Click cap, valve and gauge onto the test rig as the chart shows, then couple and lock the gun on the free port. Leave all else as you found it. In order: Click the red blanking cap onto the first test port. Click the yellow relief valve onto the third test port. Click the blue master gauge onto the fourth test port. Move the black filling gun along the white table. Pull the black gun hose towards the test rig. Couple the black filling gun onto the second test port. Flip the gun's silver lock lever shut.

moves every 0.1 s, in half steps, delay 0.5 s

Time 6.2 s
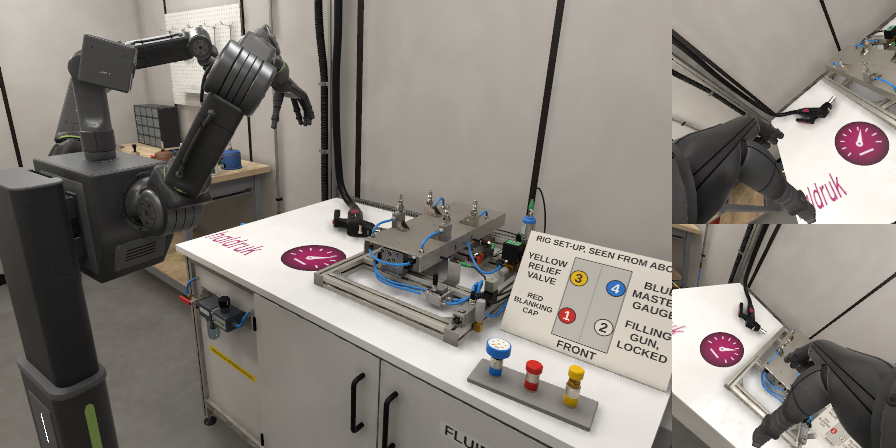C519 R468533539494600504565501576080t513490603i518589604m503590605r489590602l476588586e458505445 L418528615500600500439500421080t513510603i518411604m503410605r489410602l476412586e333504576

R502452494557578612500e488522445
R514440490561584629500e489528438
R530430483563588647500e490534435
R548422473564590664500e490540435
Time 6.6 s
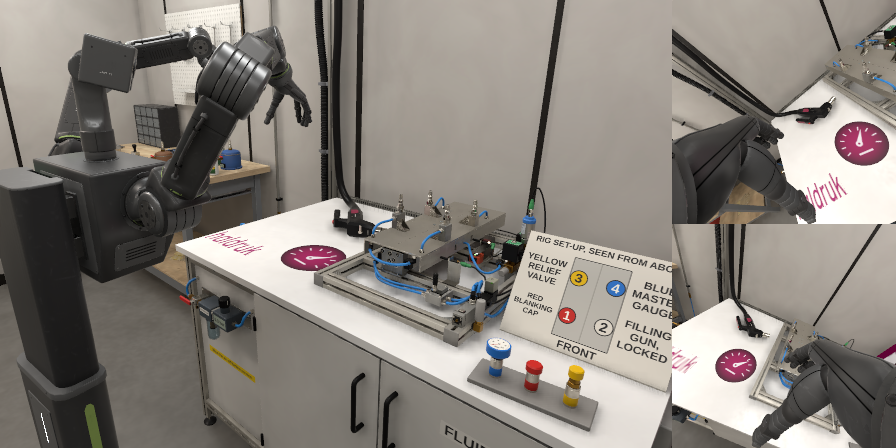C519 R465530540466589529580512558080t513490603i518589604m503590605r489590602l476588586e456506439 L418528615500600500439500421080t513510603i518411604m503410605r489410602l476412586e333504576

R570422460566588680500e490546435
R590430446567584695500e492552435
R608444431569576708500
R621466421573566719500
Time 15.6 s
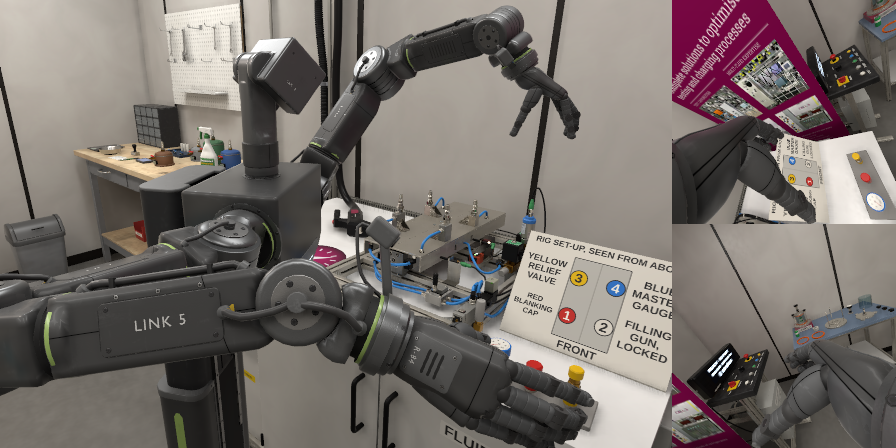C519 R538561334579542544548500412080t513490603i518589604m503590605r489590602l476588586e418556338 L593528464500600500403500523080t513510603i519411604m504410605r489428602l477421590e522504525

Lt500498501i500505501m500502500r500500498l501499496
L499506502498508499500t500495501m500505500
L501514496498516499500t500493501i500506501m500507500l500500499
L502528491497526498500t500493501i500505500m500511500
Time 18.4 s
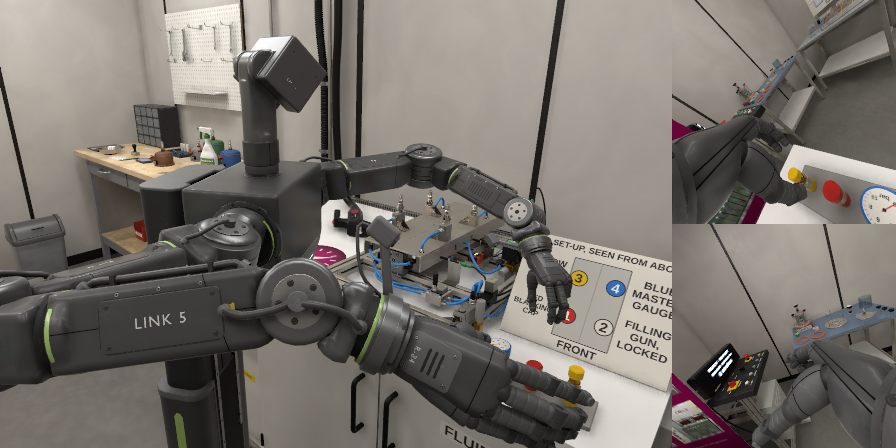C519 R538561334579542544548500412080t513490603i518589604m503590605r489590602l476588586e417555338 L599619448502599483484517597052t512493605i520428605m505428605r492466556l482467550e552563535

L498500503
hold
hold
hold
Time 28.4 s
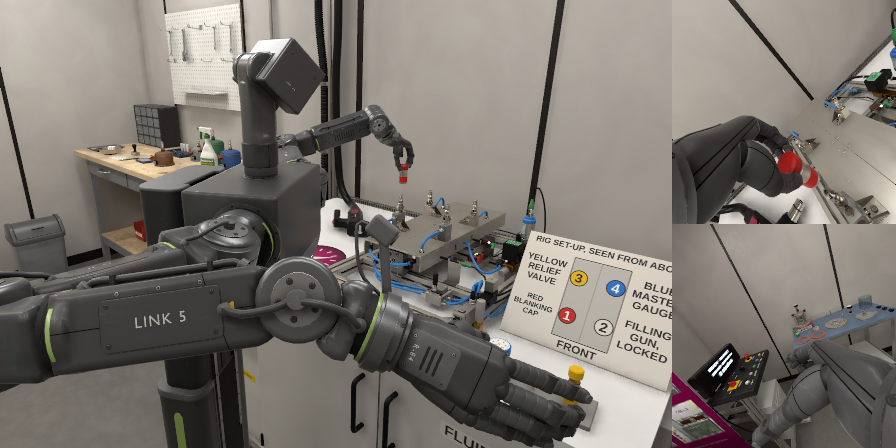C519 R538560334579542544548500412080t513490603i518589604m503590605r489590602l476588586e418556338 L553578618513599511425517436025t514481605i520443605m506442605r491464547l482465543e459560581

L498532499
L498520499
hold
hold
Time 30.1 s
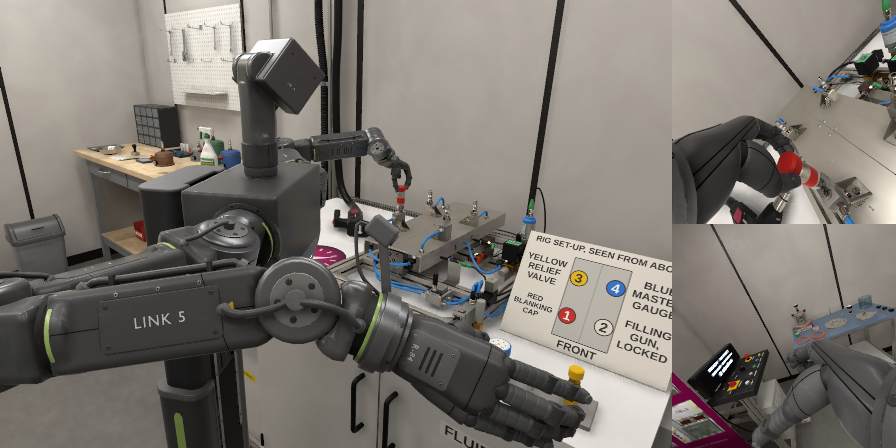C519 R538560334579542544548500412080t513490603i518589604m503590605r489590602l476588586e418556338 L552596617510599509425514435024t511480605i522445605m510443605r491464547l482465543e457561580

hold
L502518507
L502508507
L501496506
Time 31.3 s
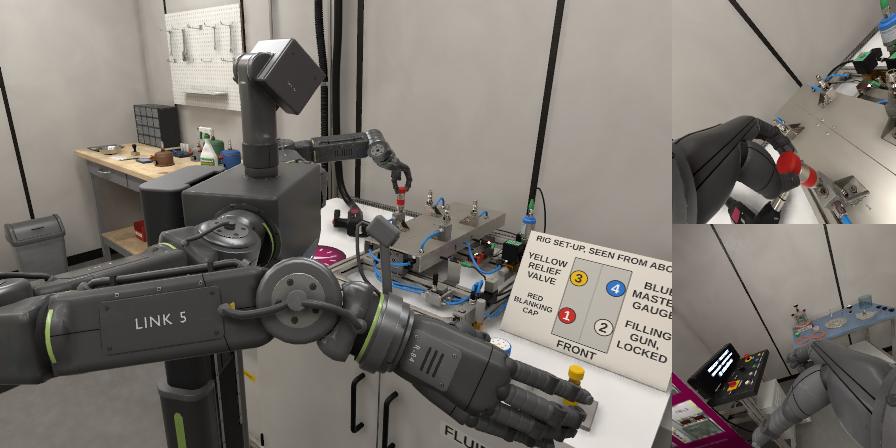C519 R538560334579542544548500412080t513490603i518589604m503590605r489590602l476588586e418556338 L552596617510599509425513435023t511480604i522445605m510442605r491464547l482465543e457562580

Lt500501500i500499500m501499500
Lt500501500i500498500m502498500
Lt500500499i500498499m501498499
Lt500501499i500498499m500497499
Lt501507500i500491500m499493500r500502502l500502502
Lt502511500i499486500m498489500r500501502l500501502
Lt502509501i498489501m497491500r500502505l500502505
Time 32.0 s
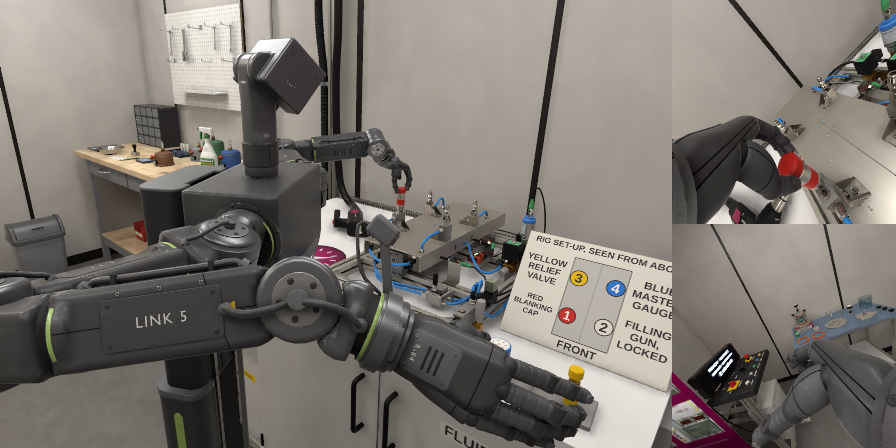C519 R538560334579542544548500412080t513490603i518589604m503590605r489590602l476588586e418556338 L552595617510599509425514435029t511483604i522443605m511440606r491464547l482465543e457562580

Lt501504500m496495499r500500504l500500503
Lm497499500r500500503
Lm498500500r500500502l501500501
L500486500l501500501
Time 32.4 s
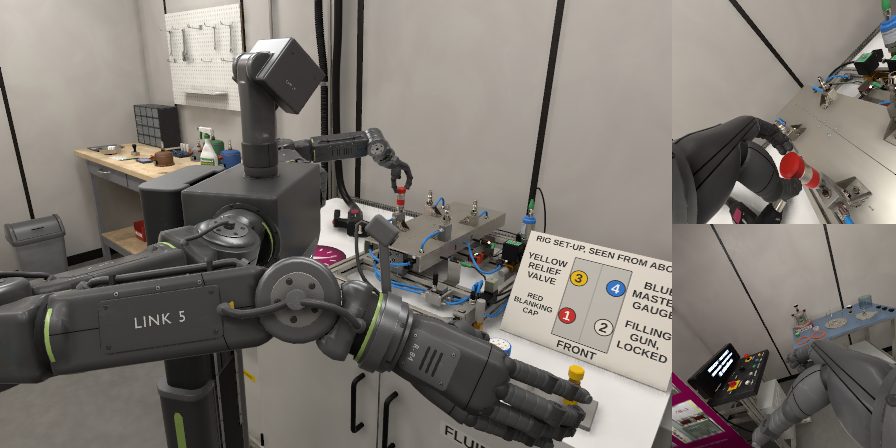C519 R538560334579542544548500412080t513490603i518589604m503590605r489590602l476588586e418556338 L552595617510599509425514435042t511489604i522434605m510433605r491465549l482466544e457562580

L500462500r500500502l500500501
L512444484500504500500t500499500i500501500m500501500l500500501
L531440456500512500500r500500501l500500501
L552454427500520500500
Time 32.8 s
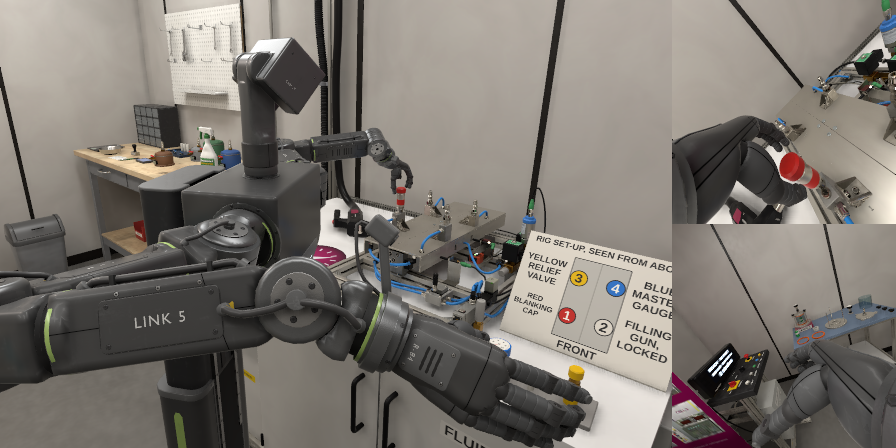C519 R538560334579542544548500412080t513490603i518589604m503590605r489590602l476588586e418556338 L552595617510599509425514435051t512493604i520429605m506429605r491465553l482466548e457562580

L570476403500526500500m500501500r500501501
L580494390501528498500t500496500i500501500l501501501
L585506383501530498500t500499500m500501500e563508512
L583510382498530499500t500497500m500501500
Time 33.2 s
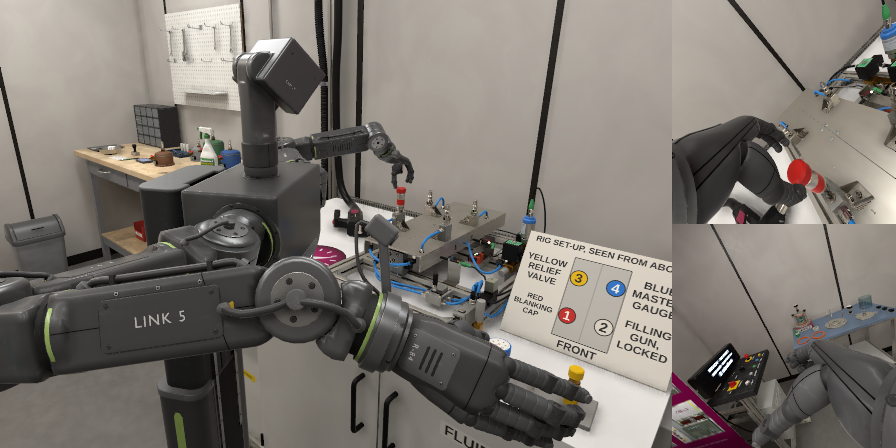C519 R538560334579542544548500412080t513490603i518589604m503590605r489590602l476588586e418556338 L553588615511599509424514437050t512492604i520429605m506429605r491466555l482467549e458561581

L580512380498532499500t500500501i500501500
L577512377498532499500
L573514375498532499500t500501500
L570516373498532499500
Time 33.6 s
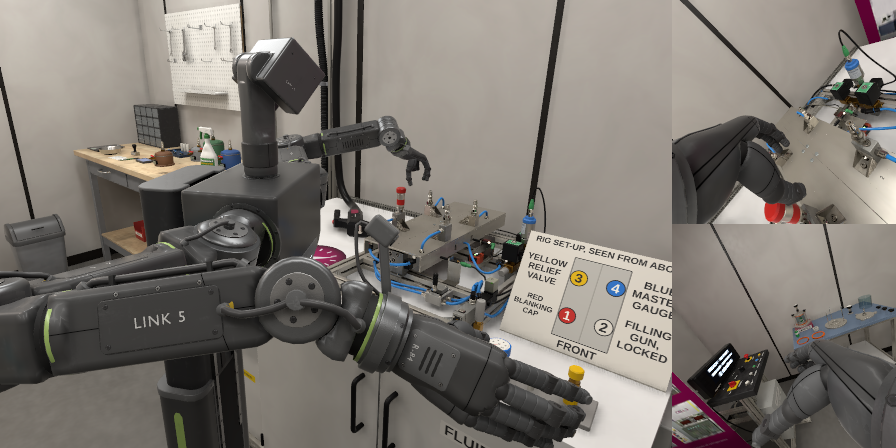C519 R538560334579542544548500412080t513490603i518589604m503590605r489590602l476588586e418556338 L566585598512599508415515449047t513490604i520430605m506430605r491466556l482467550e467560582

L567516373500532497500
L565518373500532497500
L561518371498532499500
L557522370498532499500
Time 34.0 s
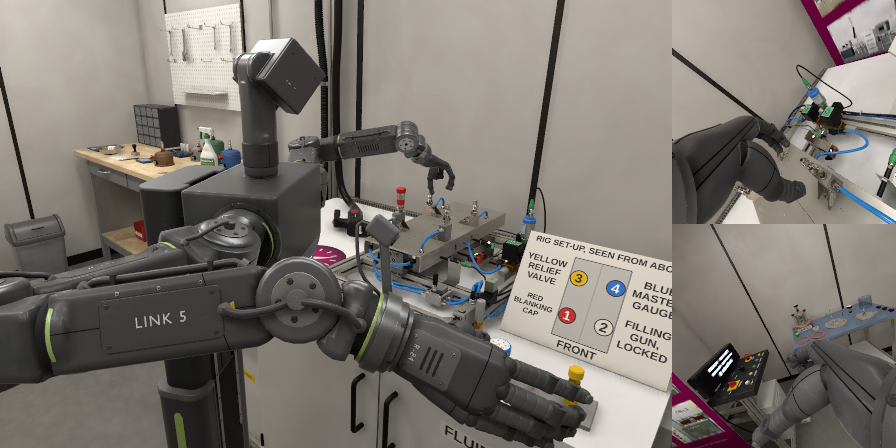C519 R538560334579542544548500412080t513490603i518589604m503590605r489590602l476588586e418556338 L579587578513599505407514465047t513490605i520431605m506431605r491467556l482468550e479561584

L554522368498532499500
L549522367500532497500
L546524365500532497500
L543524365498532499500
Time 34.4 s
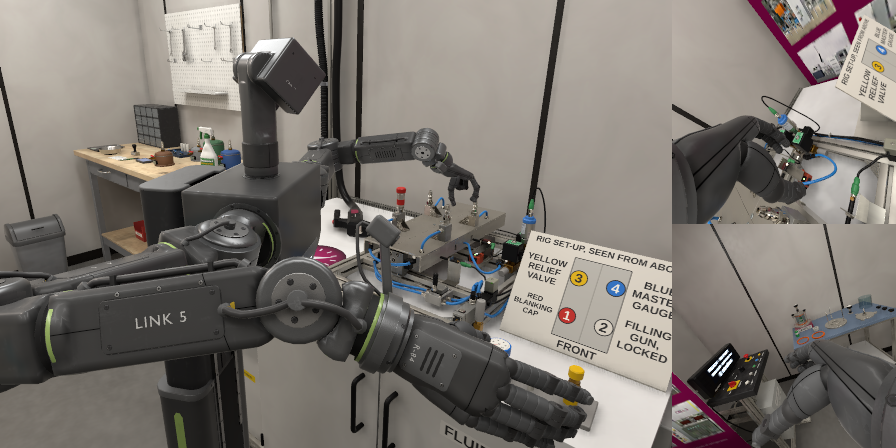C519 R538560334579542544548500412080t513490603i518589604m503590605r489590602l476588586e418556338 L591590557515599503403515483047t512490604i520431605m506431605r491467556l482468550e493563583

L539524364498532499500e590516457
L537526363498532499500e587514450
L533526362500532497500e582516447
L530528363500532497500e583516439
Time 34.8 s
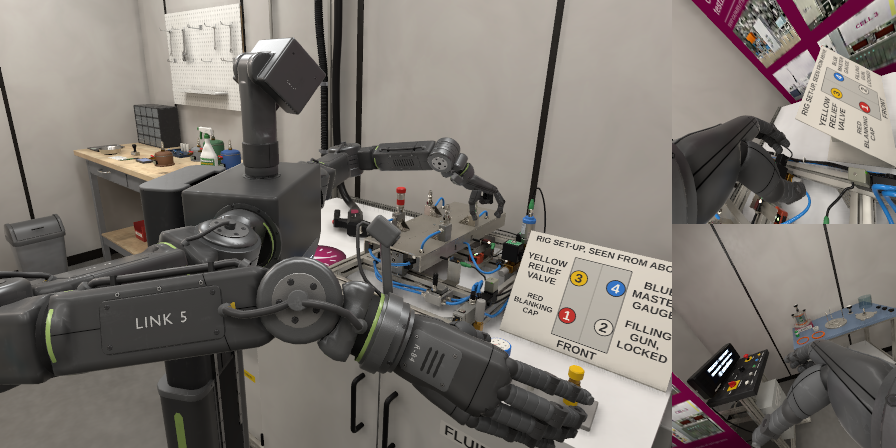C519 R538561334579543544548500412080t513490603i518589604m503590605r489590602l476588586e418556338 L600594535515599500401515501047t512490604i520431605m506431605r491467556l482468550e508565578

L526528362500532497500
L521530361498532499500
L519530362498532499500
L517530360498532499500
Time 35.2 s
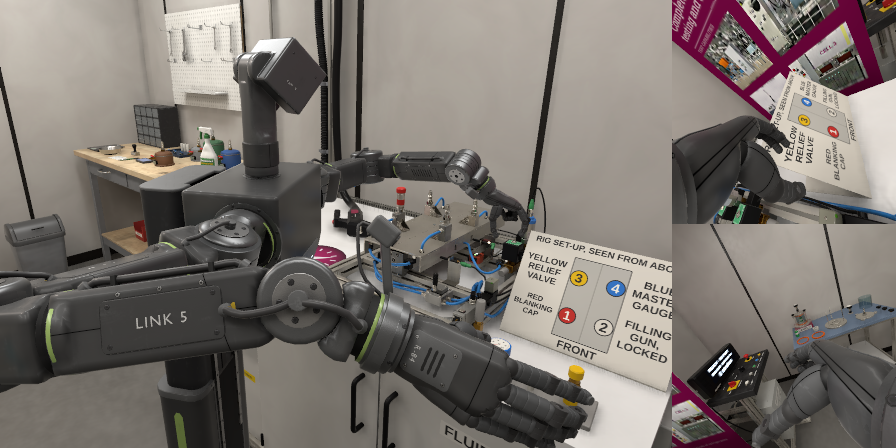C519 R538560334579542544548500412080t513490603i518589604m503590605r489590602l476588586e418556338 L606598515515599497403515516047t512490604i520431605m506431605r491467556l482468550e520568573

L514532361500530497500
L510532360500530497500e560518410
L507532360500530497500e555516406
L504532361498530499500e549512404
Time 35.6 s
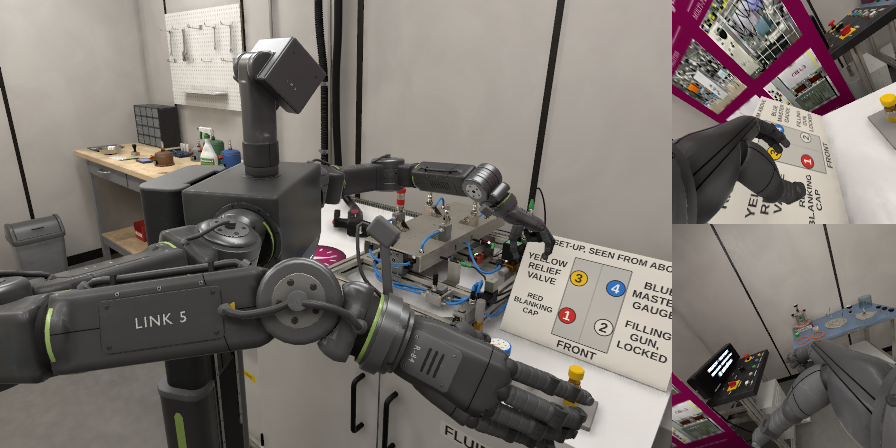C519 R538561334579542544548500412080t513490603i518589604m503590605r489590602l476588586e418556338 L611604489515599494408516536047t512490604i520431605m506431605r491467556l482468550e536572559

L501532361498530499500e544518398
L501538368498528499500e535522399
L501550386500524497500e526530405
L501554416500518497500e515530426
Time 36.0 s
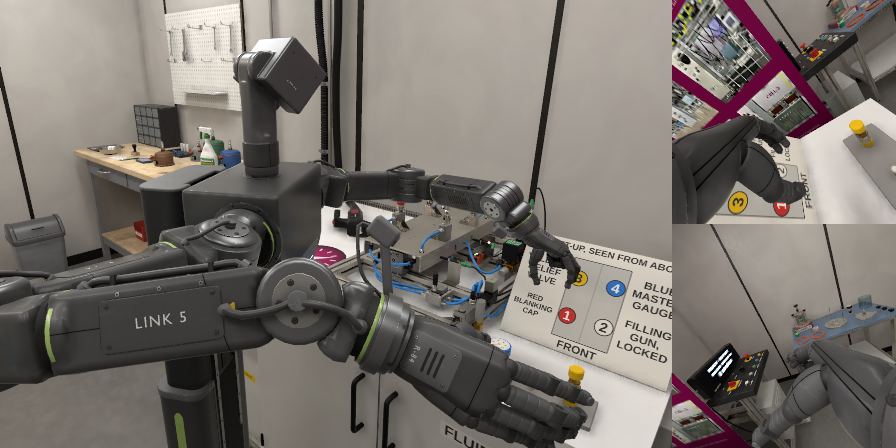C519 R538561334579542544548500412080t513490603i518589604m503590605r489590602l476588586e417556338 L613609465514599491416516551047t512490604i520431605m506431605r491467556l482468550e546575545

L500552453e506526455
L499542482
L498524499498502499500
hold
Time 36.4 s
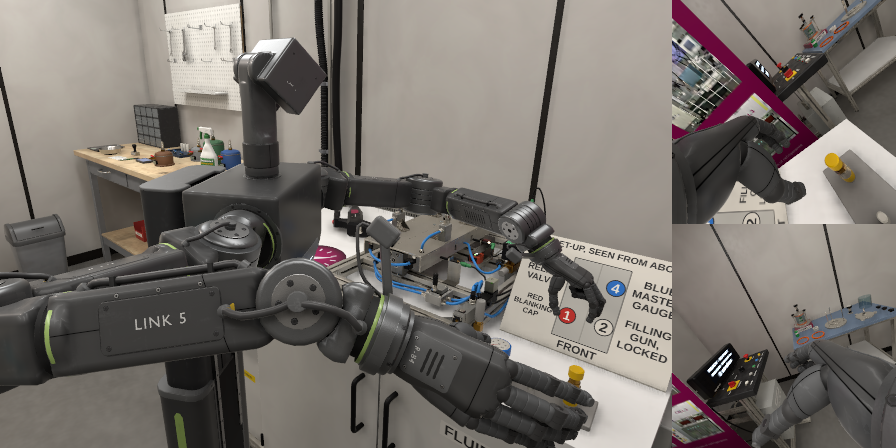C519 R538561334579542544548500412080t513490603i518589604m503590605r489590602l476588586e417556338 L614616443512599489425516565047t512490604i520431605m506431605r491467556l482468550e553578528

hold
hold
hold
hold
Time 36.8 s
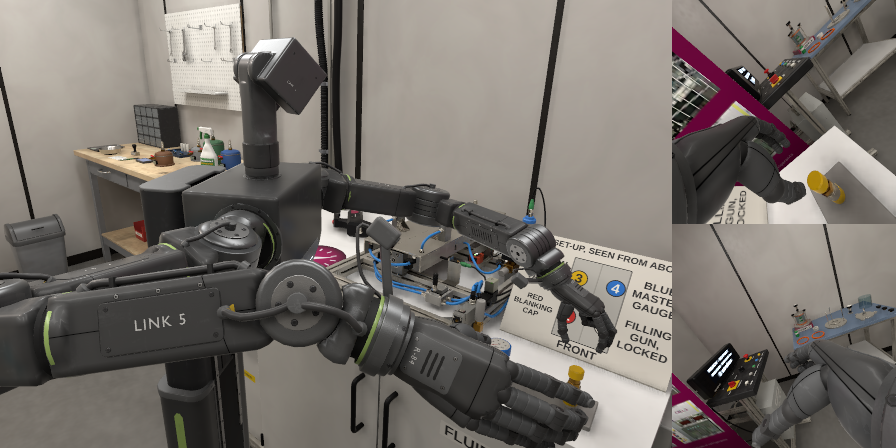C519 R538561334579542544548500412080t513490603i518589604m503590605r489590602l476588586e417556339 L614623436513599489429517568047t512490604i520431605m506431605r491467556l482468550e554582522

hold
L498500506
hold
L498500506
hold
L498498503
hold
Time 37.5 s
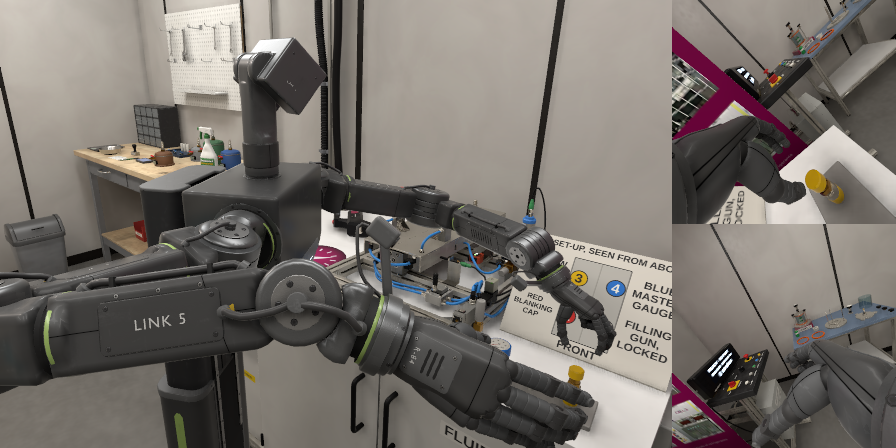C519 R538561334579542544548500412080t513490603i518589604m503590605r489590602l476588586e417556338 L614624437513599488429517568047t512490604i520431605m506431605r491467556l482468550e554582523

hold
L497518500
L497540498
L498562496
L498568496
L498562499
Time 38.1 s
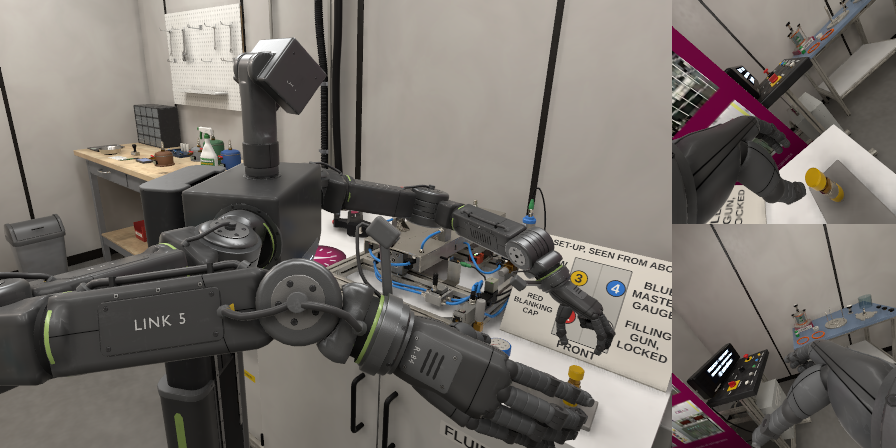C519 R538561334579542544548500412080t513490603i518589604m503590605r489590602l476588586e417556338 L614624437513599488429517568047t512490604i520431605m506431605r491467556l482468550e553582523

L497548500
L499528502
L498514503
hold
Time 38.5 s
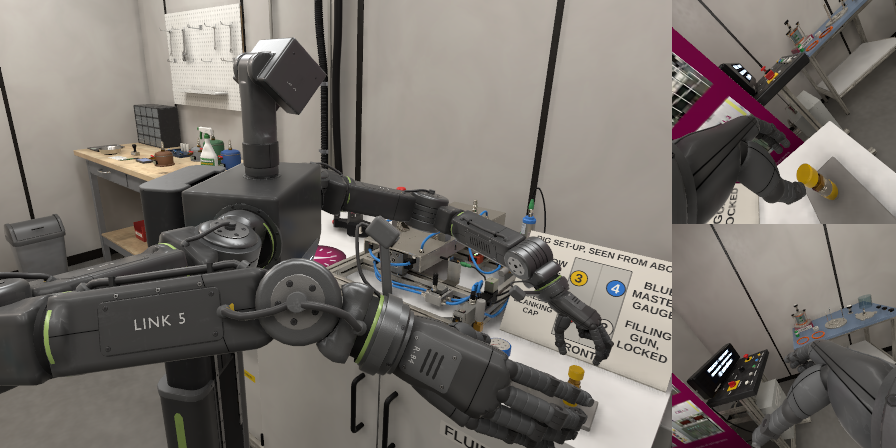C519 R538561334579542544548500412080t513490603i518589604m503590605r489590602l476588586e417556338 L614632436512599488429517568047t512490604i520431605m506431605r491467556l482468550e553586521

Lt500497500i500503500m500503500
Lt500495500i500505500m500505500
Lt500495500i500505500m500505500
Lt500496500i500505500m500505500
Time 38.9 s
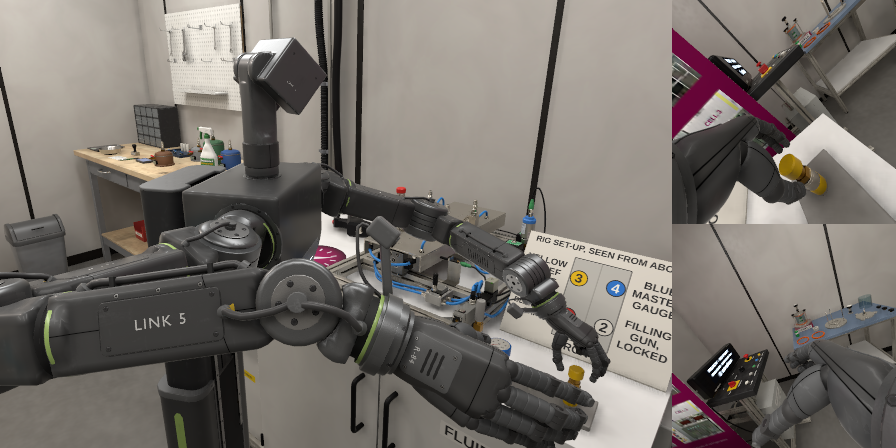C519 R538561334579542544548500412080t513490603i518589604m503590605r489590602l476588586e417556338 L614638436512599488429517568047t512490604i520431605m506431605r491467556l482468550e552589520

Lt500496500i500506500m500505500
Lt500496500i500506500m500505500
Lt500496500i500506500m500505500
Lt500496500i500506500m500505500
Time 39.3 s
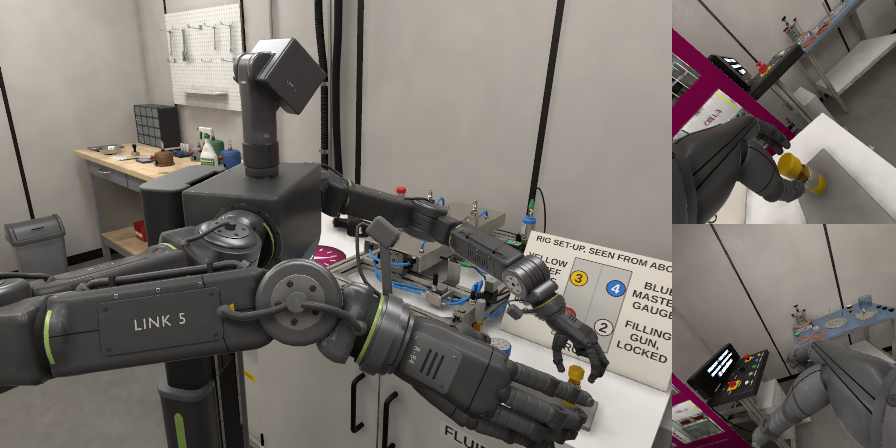C519 R538561334579542544548500412080t513490603i518589604m503590605r489590602l476588586e417556338 L614639436513599488429517568039t513487604i520435606m506435605r491467556l482468550e552589520

Lt500496500i500506500m500505500
Lt500496500i500506500m500505500
Lt500501500i500501500m500505500
Lt500493499i499504499m500503499r500500499l500500499
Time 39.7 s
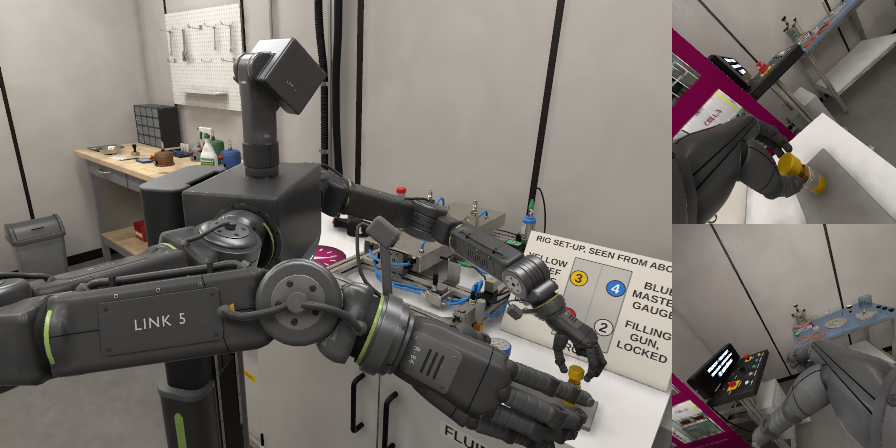C519 R538561334579542544548500412080t513490603i518589604m503590605r489590602l476588586e417556338 L614639436513599488429517568028t513482604i520442606m506441605r491467556l482468550e552589520

Lt501485496i498507497m499505497r500500498l500500498
Lt502479494i498509497m499506497r500500497
Lm499507497l501500498
Li499511497m500509497r500500498l501499498
